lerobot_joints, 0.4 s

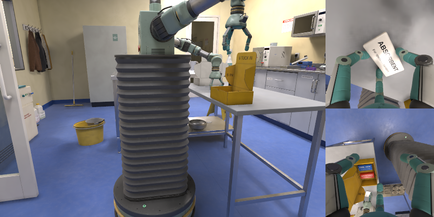R joints 119 49 -99 123 -102 112 69, 379 -218 1115, -4 0 -100, -83 56 3, 105, tips 0 -60 147, 52 30 147, -52 30 147. L joints 84 47 -110 76 -110 77 -16, 547 366 816, 0 0 -100, 92 -40 0, 62, tips 0 49 147, 29 -18 146, -29 -18 145. Torso joints 386. Base. Camera -112 -1155 1071, 14 96 -25, 99 -15 -1
{"right_j1.pos": 119.0, "right_j2.pos": 49.3, "right_j3.pos": -98.5, "right_j4.pos": 122.5, "right_j5.pos": -101.8, "right_j6.pos": 112.4, "right_j7.pos": 69.5, "right_grip.pos": 74, "right_thumb_x.pos": 0.0, "right_thumb_y.pos": -60.4, "right_thumb_z.pos": 147.0, "right_index_x.pos": 52.1, "right_index_y.pos": 30.3, "right_index_z.pos": 146.7, "right_middle_x.pos": -51.9, "right_middle_y.pos": 30.4, "right_middle_z.pos": 146.7, "left_j1.pos": 83.5, "left_j2.pos": 47.1, "left_j3.pos": -109.5, "left_j4.pos": 76.2, "left_j5.pos": -110.4, "left_j6.pos": 76.7, "left_j7.pos": -15.5, "left_grip.pos": 43, "left_thumb_x.pos": 0.0, "left_thumb_y.pos": 48.8, "left_thumb_z.pos": 146.8, "left_index_x.pos": 28.5, "left_index_y.pos": -18.0, "left_index_z.pos": 145.5, "left_middle_x.pos": -28.8, "left_middle_y.pos": -18.3, "left_middle_z.pos": 145.3, "t1.pos": 386.4, "forward.pos": 0.0, "left.pos": 0.0, "turn_left.pos": 0.0}

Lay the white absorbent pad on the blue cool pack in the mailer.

{"right_j1.pos": 119.0, "right_j2.pos": 49.3, "right_j3.pos": -98.5, "right_j4.pos": 122.6, "right_j5.pos": -101.8, "right_j6.pos": 112.4, "right_j7.pos": 69.6, "right_grip.pos": 74, "right_thumb_x.pos": 0.0, "right_thumb_y.pos": -60.6, "right_thumb_z.pos": 147.0, "right_index_x.pos": 52.4, "right_index_y.pos": 30.5, "right_index_z.pos": 146.7, "right_middle_x.pos": -51.7, "right_middle_y.pos": 30.2, "right_middle_z.pos": 146.9, "left_j1.pos": 90.3, "left_j2.pos": 49.6, "left_j3.pos": -110.4, "left_j4.pos": 82.0, "left_j5.pos": -110.8, "left_j6.pos": 82.6, "left_j7.pos": -14.0, "left_grip.pos": 33, "left_thumb_x.pos": 0.0, "left_thumb_y.pos": 36.3, "left_thumb_z.pos": 145.3, "left_index_x.pos": 29.3, "left_index_y.pos": -9.3, "left_index_z.pos": 144.5, "left_middle_x.pos": -29.7, "left_middle_y.pos": -10.5, "left_middle_z.pos": 144.3, "t1.pos": 386.8, "forward.pos": 0.0, "left.pos": 0.0, "turn_left.pos": 0.0}
